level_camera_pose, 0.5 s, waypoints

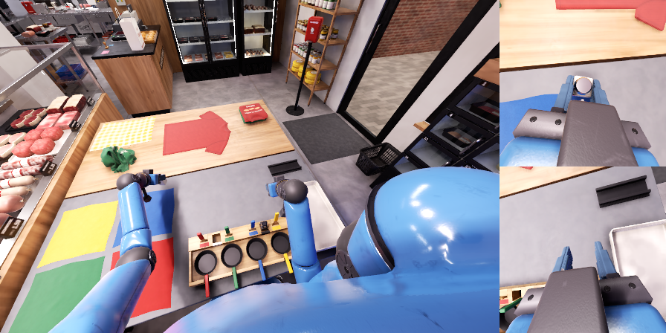R 105 614 401, -14 79 60, 97 0 23, 43. L -475 708 519, 0 74 67, 100 0 -1, 33. Base. Camera 820, 0 77 64, 100 0 0
R526653350486579560597500523043 L381677380500574567600500499033 B500500500

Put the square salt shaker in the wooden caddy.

L403668369501574567600500498000
